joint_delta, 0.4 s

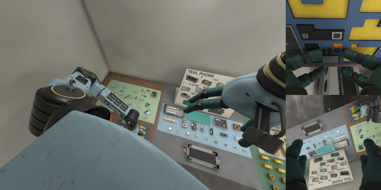R joints 120 31 -79 121 127 -98 5, 280 -55 488, 0 0 -100, 0 100 0, 112, tips 19 -66 131, 19 66 131, -19 66 131, -19 -66 131. L joints 41 56 -108 120 -128 56 4, 154 168 6, -29 -14 -95, 36 -93 3, 31, tips 19 22 109, 19 -25 109, -19 -20 109, -19 21 109. Torso joints 884. Base. Camera 109 42 718, 43 33 -84, 60 -80 0

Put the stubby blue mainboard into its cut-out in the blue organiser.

R500500500500500500499500 L551495503519539562414493t500496500i500504500m500502500r500497500 B500500500
